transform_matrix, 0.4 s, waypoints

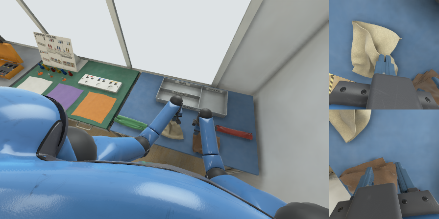R 476 -101 61, 0 0 -100, 100 -3 0, 51. L 504 73 80, 1 0 -100, 30 -95 0, 3. Base. Camera 95 20 897, 49 15 -86, 29 -96 0
right matrix: 0.035 0.999 -0.003 0.476 0.999 -0.035 -0.001 -0.101 -0.001 -0.003 -1.000 0.061; gripper: 0.051
left matrix: 0.954 0.300 0.006 0.504 0.300 -0.954 -0.001 0.073 0.006 0.003 -1.000 0.080; gripper: 0.003
base: 0.000 0.000 0.000

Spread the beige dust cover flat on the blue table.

right matrix: 0.034 0.999 -0.002 0.488 0.999 -0.034 0.001 -0.062 0.001 -0.003 -1.000 0.055
left matrix: 0.892 0.452 0.003 0.476 0.452 -0.892 -0.003 0.093 0.001 0.004 -1.000 0.096; gripper: 0.001
